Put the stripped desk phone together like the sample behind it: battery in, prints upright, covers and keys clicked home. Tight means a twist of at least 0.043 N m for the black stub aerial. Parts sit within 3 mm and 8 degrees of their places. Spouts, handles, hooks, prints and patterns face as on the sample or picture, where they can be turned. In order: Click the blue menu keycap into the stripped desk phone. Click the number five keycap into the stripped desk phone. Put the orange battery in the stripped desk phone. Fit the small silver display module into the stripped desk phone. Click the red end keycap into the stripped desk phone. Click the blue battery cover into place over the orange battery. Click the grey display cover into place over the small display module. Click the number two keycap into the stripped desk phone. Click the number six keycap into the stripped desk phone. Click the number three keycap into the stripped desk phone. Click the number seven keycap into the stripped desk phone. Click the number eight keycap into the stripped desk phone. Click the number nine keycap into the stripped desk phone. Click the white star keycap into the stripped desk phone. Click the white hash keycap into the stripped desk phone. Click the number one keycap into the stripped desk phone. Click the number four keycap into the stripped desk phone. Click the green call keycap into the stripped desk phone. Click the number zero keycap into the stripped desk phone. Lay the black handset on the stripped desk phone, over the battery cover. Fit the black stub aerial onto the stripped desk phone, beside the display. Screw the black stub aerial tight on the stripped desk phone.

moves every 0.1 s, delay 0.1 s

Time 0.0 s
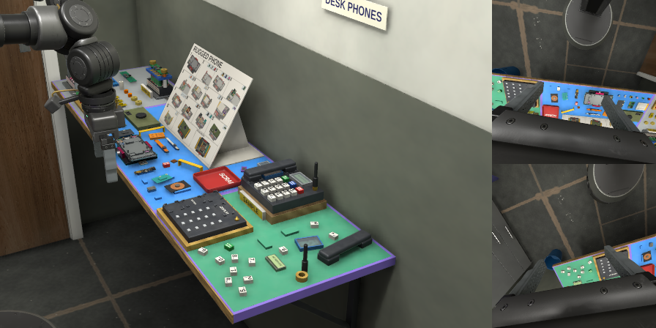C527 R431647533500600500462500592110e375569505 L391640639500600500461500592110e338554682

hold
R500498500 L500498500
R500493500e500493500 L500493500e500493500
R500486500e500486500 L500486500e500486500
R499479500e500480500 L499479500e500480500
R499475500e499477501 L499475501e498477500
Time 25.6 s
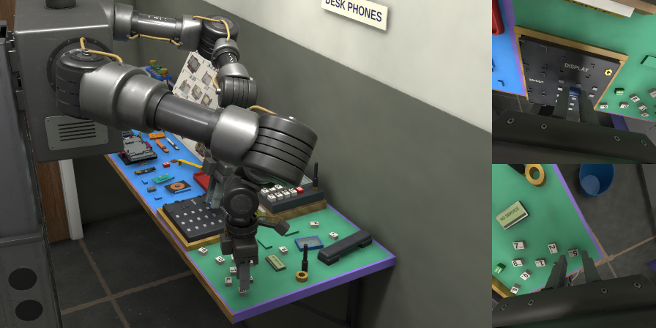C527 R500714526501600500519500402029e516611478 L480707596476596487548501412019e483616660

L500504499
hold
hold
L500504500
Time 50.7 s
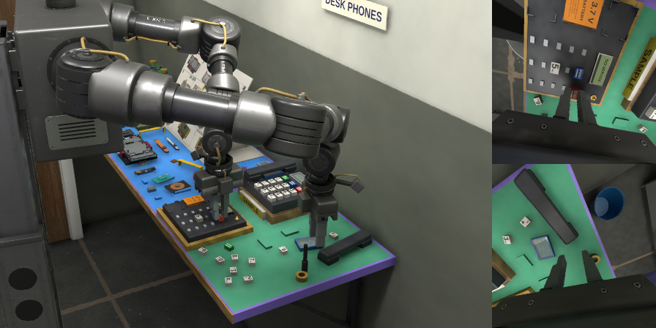C527 R542705554500600500525500403031e523611502 L485710587500600500588500548014e485613641

L500507500
L500507500
L500508500
L500510500
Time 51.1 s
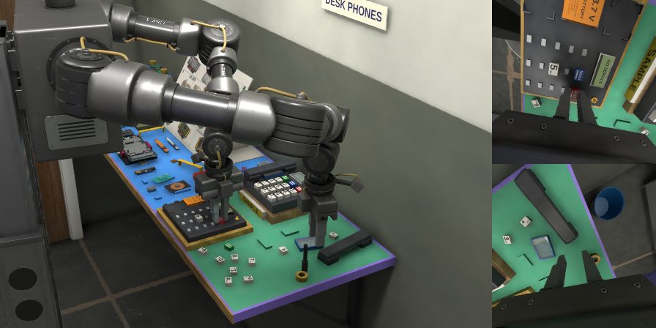C527 R542705554500600500525500403031e523611502 L485712587500600500588500548014e485615640

hold
hold
L500505500
L500502500
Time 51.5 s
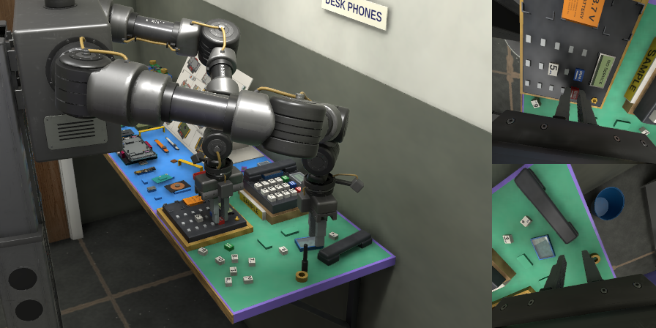C527 R542705554500600500525500403031e523611502 L485712587500600500588499548014e485615640

L500501500
hold
hold
L500500500
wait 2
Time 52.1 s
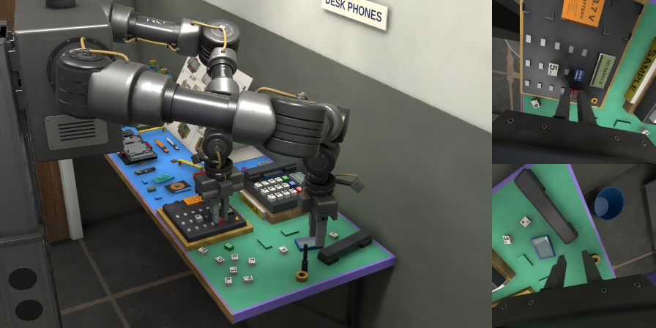C527 R542705554500600500525500403031e523611502 L485712587500600500588500548014e485615641

hold
L500500500500500500510
L500500500500500500506
hold
hold
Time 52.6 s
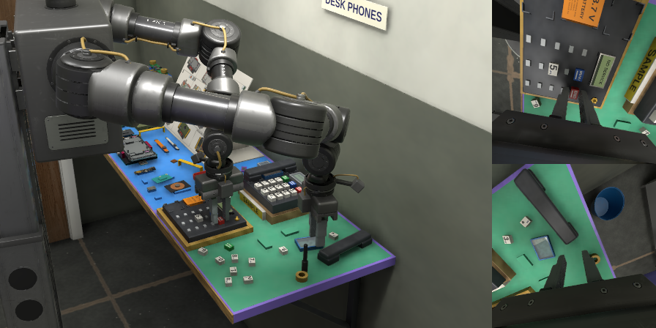C527 R542705554500600500525500403031e523611502 L485712587500600500588500548020e485615641

hold
hold
L500498500
L500492500
L498485499
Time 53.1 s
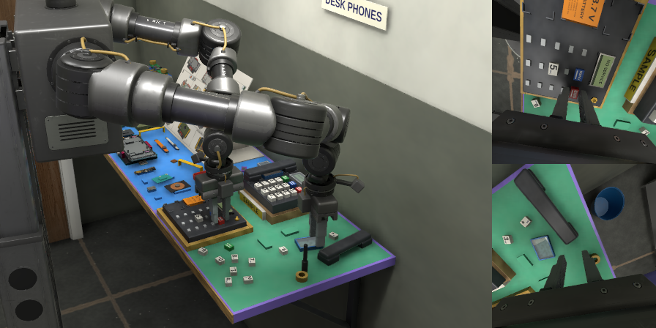C527 R542705554500600500525500403031e523611502 L485712587500600500588500548020e485615641

L492477499
R500500504500500500521 L487472504500499500540
R499501512 L482473520499497500540
R497504524 L484479536499493499540e501476534
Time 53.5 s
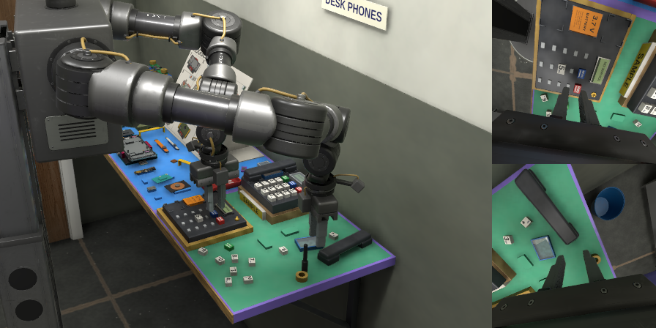C527 R542705555500600500525500403042e523611503 L482702588500600500587500549025e486609642

R495507538 L493488549498487499540e498476545
R495511543 L503494554497482499527e493484556
R495516536 L510497555497479498500e488495561
R497517524 L514498553497477497500e484498561
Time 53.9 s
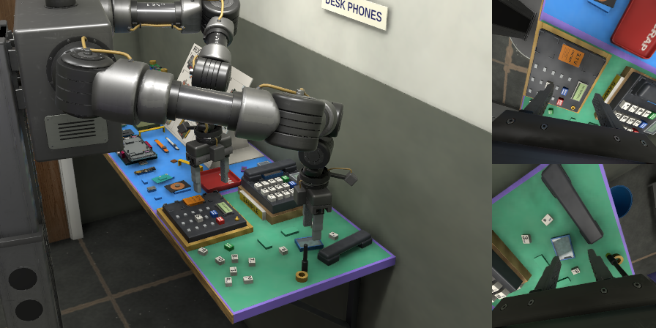C527 R540709569500600500525500403052e524614515 L480698608503600497576500565074e485602660

R498516511 L517500551497475497500e480502560
R500510502 L520500550497475497500e476506556
L522501550498476496500e476503548
L523503550498476496500
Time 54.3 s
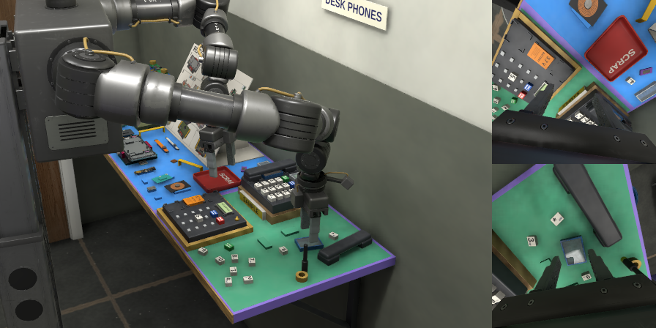C527 R540714573500600500525500403052e523618522 L487697629509600495550500587074e477602684

R500500500 L524503549499475496500
L527503548499475496500
L528505546499476495500
L529506545500476495500
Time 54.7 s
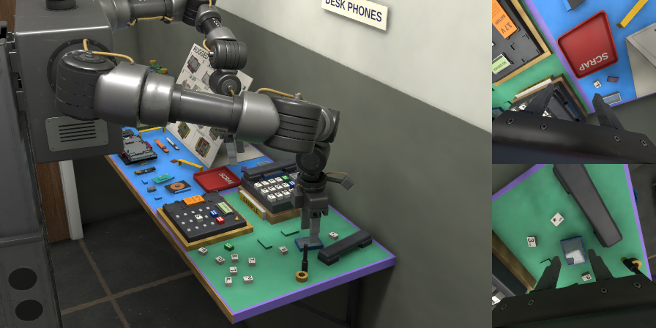C527 R540714573500600500525500403052e523619521 L497699649516599497517500598074e467603700

L530508544500475495500
L532511542500475496500e493506507
L533516539501475496500e498509501
L530520532501477495500e502514495
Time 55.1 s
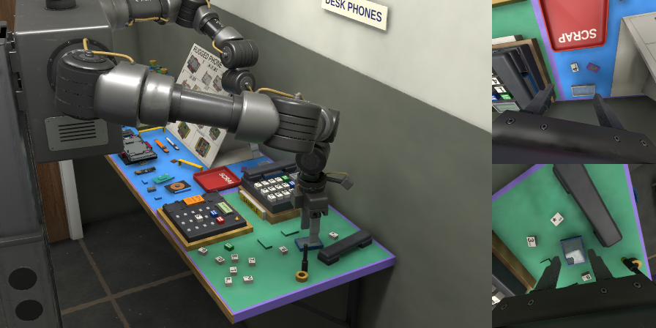C527 R540714573500600500525500403052e523619521 L509703667521598504482500598074e461606706

L522524521502479496500
L514523511502483496500
L507517503501489497500
L502510500500494498500
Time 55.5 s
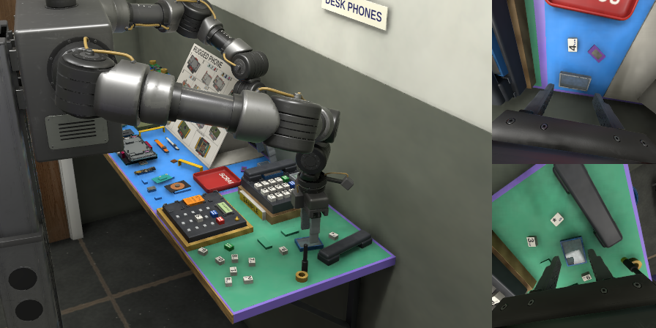C527 R540714573500600500525500403052e523618522 L517712675524596512456500590074e463612703

hold
hold
hold
hold
R500507500
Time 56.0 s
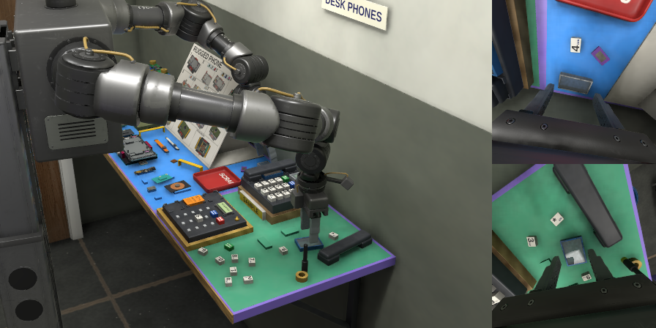C527 R540714573500600500525500403052e523618522 L518714675525596513453501588074e463615702

R500513500 L500500500
R500515500
R501512500
R500508500
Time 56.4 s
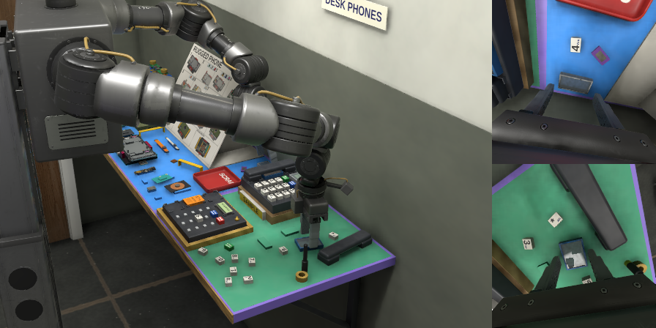C527 R540718573500600500525500403052e522621523 L518714675525596513453501588074e463615702

R499504500
hold
R500501500
R500500500500500500460
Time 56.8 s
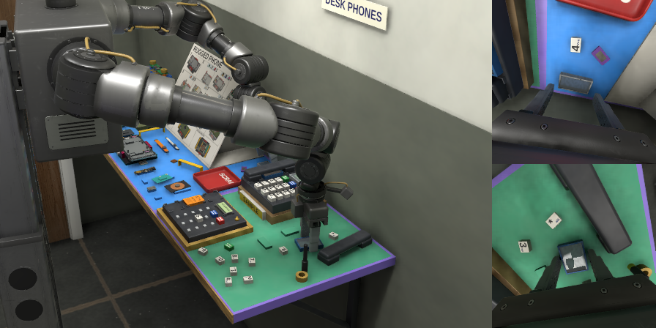C527 R540721573500600500525500403052e522622523 L518714675525596513453501588074e463615702

R500500500500500500460
R500500500500500500460
R500500500500500500460
R500500500500500500490
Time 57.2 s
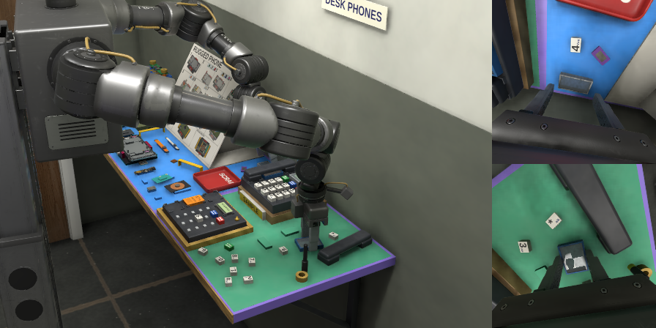C527 R540721573500600500525500403043e522623523 L518714675525596513453501588074e463615702

R500500500500500500490
R500497500500500500490
R500491500
R497483500
R491476500500499500500
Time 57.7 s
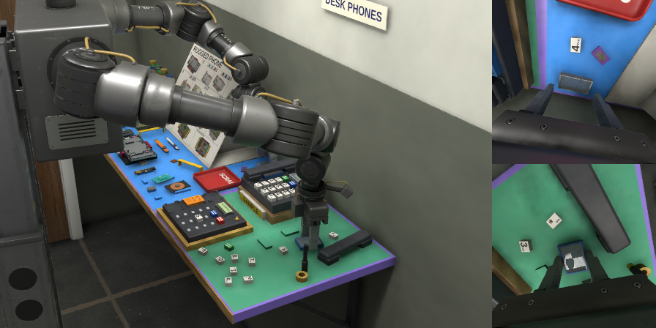C527 R540719573500600500525500403043e522622523 L518714675525596513453501588074e463615702

R480474504500497500500
R466478510500496500500
R455485515500496500500e503486510
R451490518500496500500e502487518
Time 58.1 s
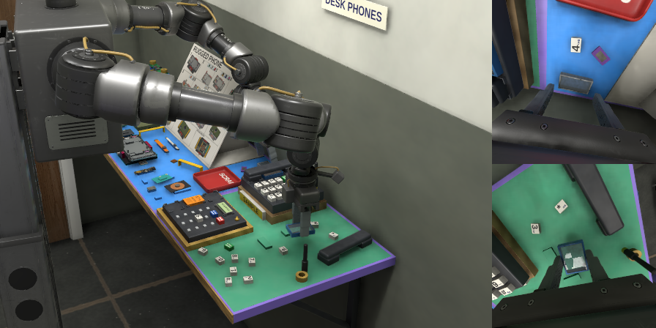C527 R532710575501600500528500404043e524617520 L518714675525596513453500588074e463615702

R451494521500496501500e501486525
R451496522500496501500e498494531
R451498523500496501500e496498534
R452499524500496500500e494495540
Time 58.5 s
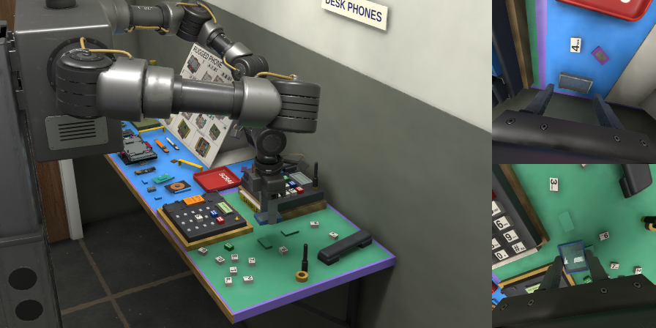C527 R513707583501600500534500406043e524612529 L518714675525596513453501588074e463615703

R453499525500496500500e492494543
R453499526500496500500
R453499527500496501500
R454500528500496501500e482497549
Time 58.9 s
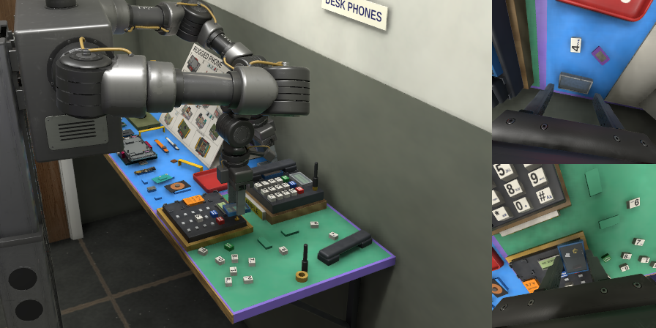C527 R491707594501600500539500408043e519612550 L518714675525596513453501588074e463615702

R455501530500496500500e479494551
R458501530500496500500
R462502530500496500500
R472504526500496500500
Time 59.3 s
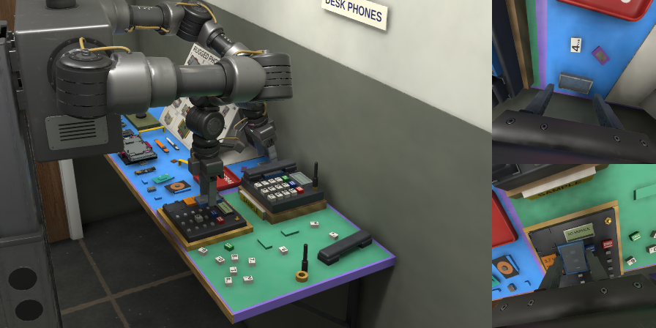C527 R475707604500600500544500410043e512611565 L518714675525596513453501588074e463615702

R482505519
R492506511
R499505504500499500500
R501503501
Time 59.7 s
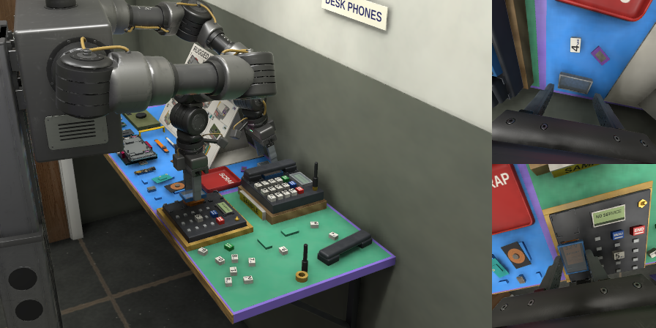C527 R466709613500600500547500412043e505614575 L518714675525596513453501588074e463615702

hold
hold
R500503500
R500507500
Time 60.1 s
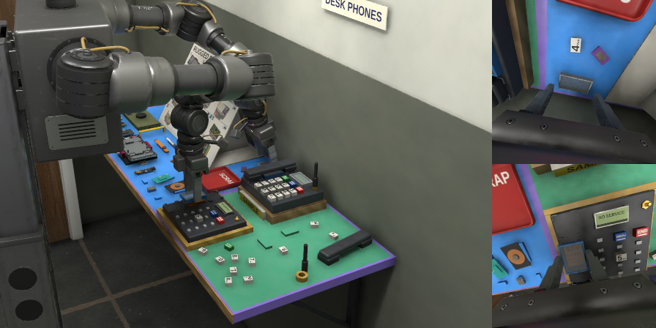C527 R466710613500600500548500412043e505614575 L518714675525596513453501588074e463615702

R500508499
R500507499
R500506500
R500507500
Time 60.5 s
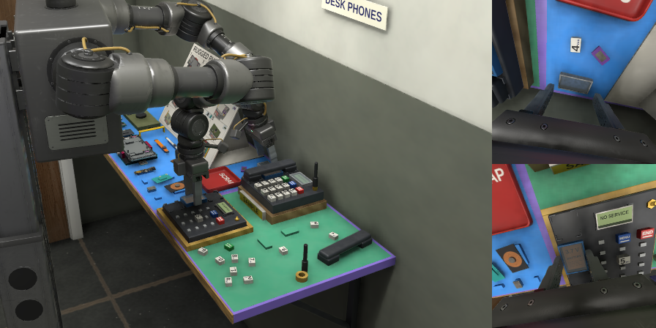C527 R466713613500600500548500412043e504616575 L518714675525596513453501588074e463615702

R500508500
R500510500
R500510500
hold
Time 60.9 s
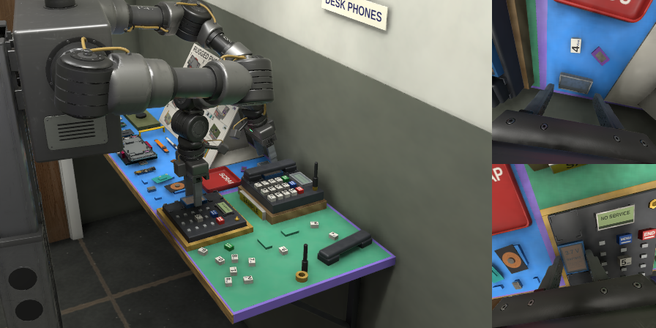C527 R467713613500600500548500412043e504617575 L518713675525596513453500588074e463615702

R500506500
R500503500
R500502500
hold
hold
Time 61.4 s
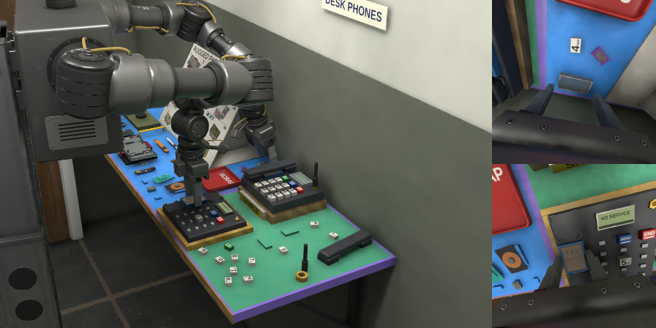C527 R467713613500600500548500412043e504617575 L518714675525596513453500588074e463615702

R500500500
hold
hold
hold
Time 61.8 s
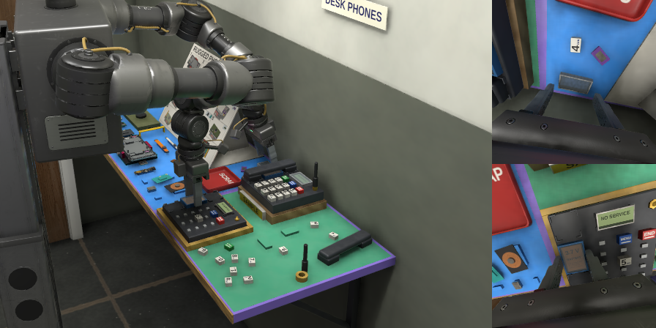C527 R467713613500600500548500412043e504617575 L518714675525596513453501588074e463615703

R500500500500500500510 L500507500
R500500500500500500505 L501514499
L501516499
L500513500
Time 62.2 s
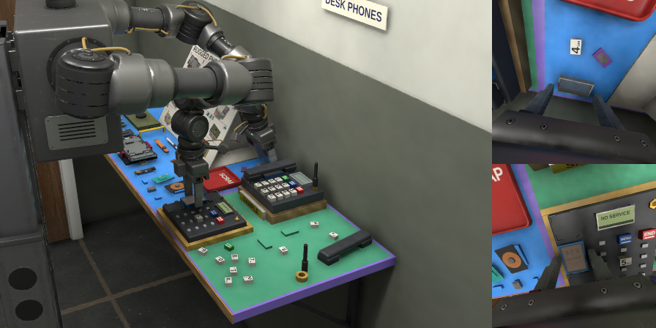C527 R467713613500600500548500412050e504617575 L518717675525596513453500588074e463617702

L500508500
L499504500500500500460
L500502500500500500460
L500501500500500500460
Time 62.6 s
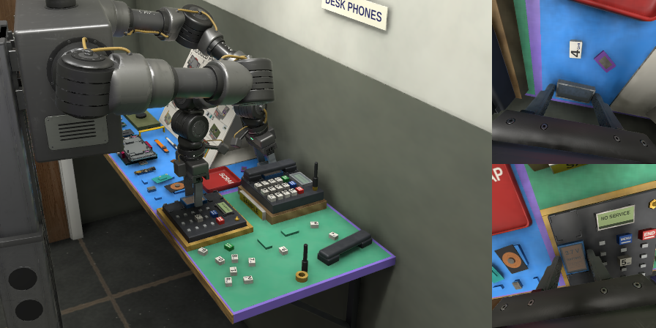C527 R467713613500600500548500412048e504617575 L518720675525596513453500588066e463619701

L500501500500500500490
R500499500 L500500500500500500490
R500495500 L500495500500500500490
R500490498 L499488500500501500500
R505487488500496500500 L497478498501508500500
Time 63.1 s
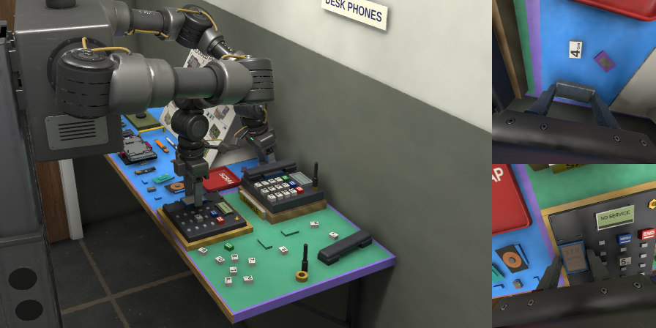C527 R466713613500600500548500412048e504616575 L518720675525596513453501588065e463619701

R511487475500490500480 L494472495501517500500e495476513
R518490461500483500500 L486468488500529500500e490472518
R522494452500479500500 L478468480500537501500
R524498447500477500500 L471474472500541501500
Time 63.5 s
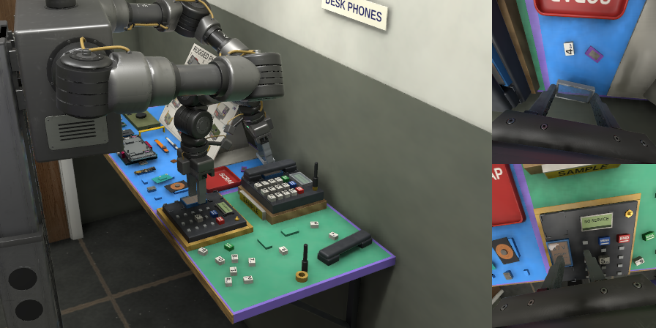C527 R471708604500600500559500419030e510612567 L515709673527596507474500597065e460611706

R524499446500476500500 L469480467500542501500
R525500446499476500500 L469486464499543500500e493489507
R525500447500476500500 L470490462499542500500e499489501
R525501446500476500500 L471492460500542500500e504493497
